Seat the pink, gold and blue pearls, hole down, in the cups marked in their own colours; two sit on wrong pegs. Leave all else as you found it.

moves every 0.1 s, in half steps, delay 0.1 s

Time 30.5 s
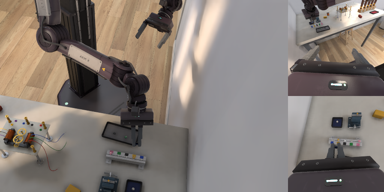C552 R517706352507577437400505495009e435657431 L524685468451547426421513560110e562623590

R516510466471492503500e525488487
R512514477477494503500e528490493
R507512486486496501500
R502510496496498501500
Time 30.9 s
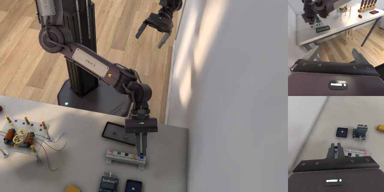C552 R521709344509561422401501489009e439654427 L524685468451547426421513560110e562623590

R500506500
R498502501
hold
hold
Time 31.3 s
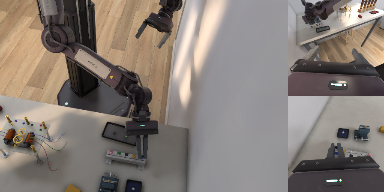C552 R521710343510560421401500488009e441653427 L524685468451547426421513560110e562623590

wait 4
R498506501
R497512503
R498510504
R500508503
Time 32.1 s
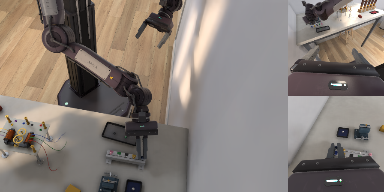C552 R521712343509560421401500488009e441653427 L524685468451547426421513560110e562623590

R498504501
R497502500
hold
hold
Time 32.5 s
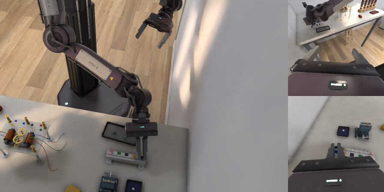C552 R521713343510560421401500488009e442654428 L524685468451547426421513560110e562623590

hold
hold
R499498498
hold
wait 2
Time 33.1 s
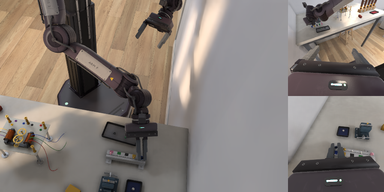C552 R521714343510560421401500488009e442653427 L524685468451547426421513560110e562623590

R497498500
hold
R497500500
R498500501
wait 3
R497500503
hold
R497500503
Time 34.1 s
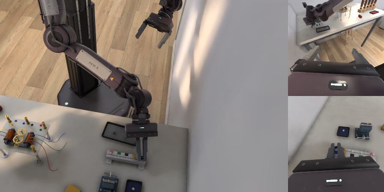C552 R522714343510560420401500488009e442653427 L524685468451547426421513560110e562623590

hold
R497500503
R497500503
R497500503
R497500503
hold
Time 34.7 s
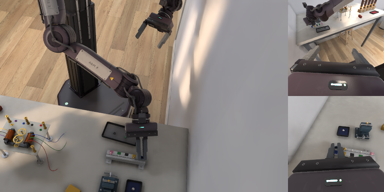C552 R521714343510560420401500488009e442653428 L524685468451547426421513560110e562623590

hold
R497500503
hold
hold
hold
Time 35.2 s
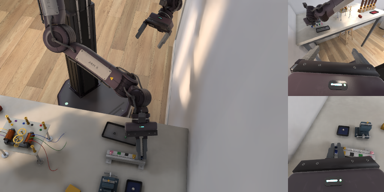C552 R521714344510560421401500488009e442654428 L524685468451547426421513560110e562623590

hold
R497498497
R499498496
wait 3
R497500500
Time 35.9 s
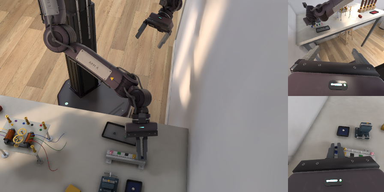C552 R522714343510560421401500488009e442653428 L524685468451547426421513560110e562623589

hold
hold
R497500497
hold
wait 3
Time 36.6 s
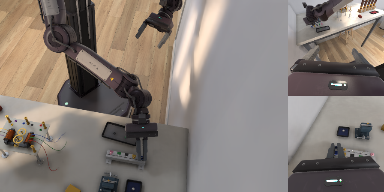C552 R522714342510560421401500488009e442653427 L524685468451547426421513560110e562623589

R498502501
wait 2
R497498503
R497496503
R497498503
hold
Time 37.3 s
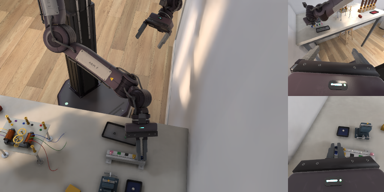C552 R521714343509560421401500488009e442653427 L524685468451547426421513560110e562623589

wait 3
R500500503
hold
R497500503
hold
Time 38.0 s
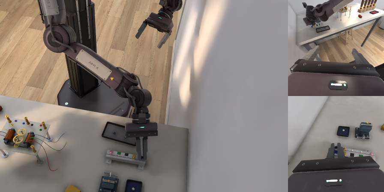C552 R522714343510560421401500488009e442653428 L524685468451547426421513560110e562623590

R496498501
R497498503
hold
hold
R497498503
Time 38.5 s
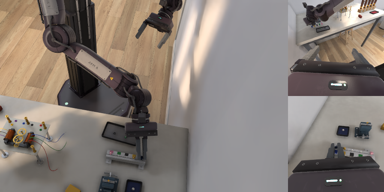C552 R521714343509560421401500488009e442654428 L524685468451547426421513560110e562623590

R498498501
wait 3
R497498500
R496498498
hold
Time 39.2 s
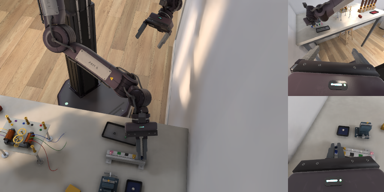C552 R521714343510560421401500488009e442654428 L524685468451547426421513560110e562623590

hold
R499500498
hold
hold
hold
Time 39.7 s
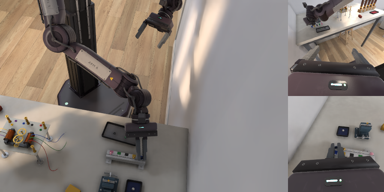C552 R521714343509560421401500488009e442653427 L524685468451547426421513560110e562623590

hold
R499500498
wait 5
R497500503
hold
R495498504
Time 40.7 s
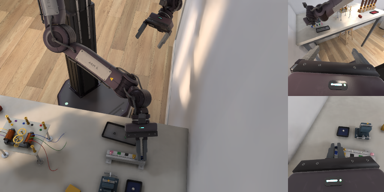C552 R521714343510560420401500488009e442653427 L524685468451547426421513560110e562623590

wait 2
R498498501
hold
R500498503
hold
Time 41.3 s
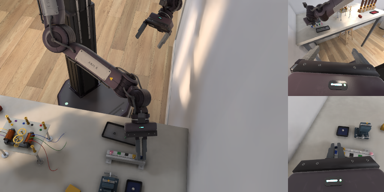C552 R521714343509560421401500488009e441653427 L524685468451547426421513560110e562623590

R498498504
hold
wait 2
R497500500
hold
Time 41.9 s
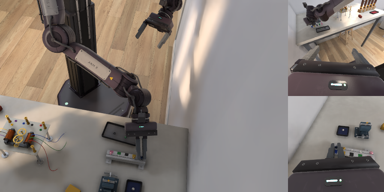C552 R521714343510560421401500488009e441654428 L524685468451547426421513560110e562623590

hold
R500498500
R502498499
hold
R499500498
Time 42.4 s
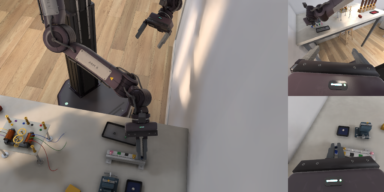C552 R521714343510560421401500488009e442653428 L524685468451547426421513560110e562623590

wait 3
R496498498
R497500497
hold
hold
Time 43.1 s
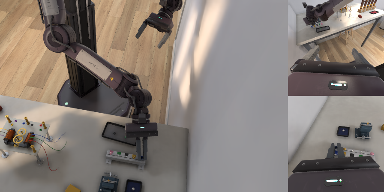C552 R522714343510560421401500488009e442653427 L524685468451547426421513560110e562623590

R497500500
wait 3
R497500503
R497498503
hold
R497498503
R498498504
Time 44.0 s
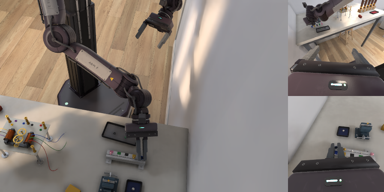C552 R521714343510560421401500488009e442653427 L524685468451547426421513560110e562623590

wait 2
R498498501
hold
R497498503
R498498504
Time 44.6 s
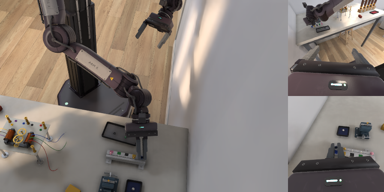C552 R521714343510560421401500488009e442653427 L524685468451547426421513560110e562623590

hold
R498500501
hold
hold
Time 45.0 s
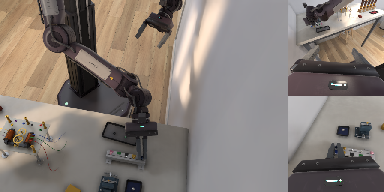C552 R521714344509560421401500488009e442653428 L524685468451547426421513560110e562623590

R496498498
R495498497
hold
hold
hold
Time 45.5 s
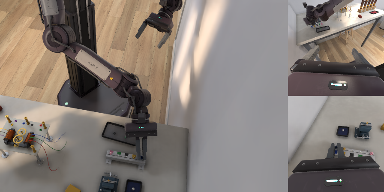C552 R521714343510560421401500488009e441653427 L524685468451547426421513560110e562623590

R497500500
hold
R497500497
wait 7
R498498501
R498496501
hold
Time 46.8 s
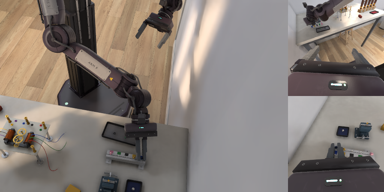C552 R521714343509560421401500488009e442653427 L524685468451547426421513560110e562623589

R498498501
hold
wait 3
R497498503
hold
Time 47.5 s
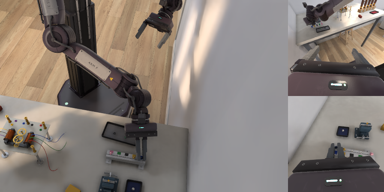C552 R521714343509560421401500488009e442653427 L524685468451547426421513560110e562623590

R497498503
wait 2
R497500503
R498500504
hold
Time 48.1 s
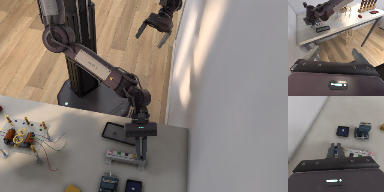C552 R521714343510560421401500488009e441653427 L524685468451547426421513560110e562623590

hold
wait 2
R499498498
R500498497
hold
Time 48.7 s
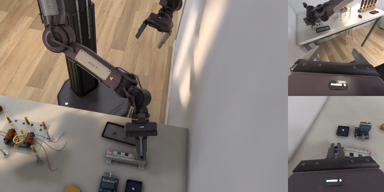C552 R521714343510560421401500488009e441653427 L524685468451547426421513560110e562623590

hold
hold
R497500500
hold
R497500497
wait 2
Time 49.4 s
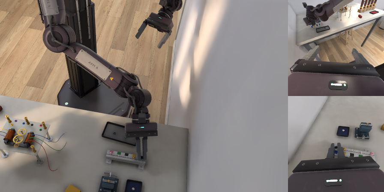C552 R521714343510560421401500488009e442653427 L524685468451547426421513560110e562623589

hold
R497500500
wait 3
R497498500
R497496500
R498494501
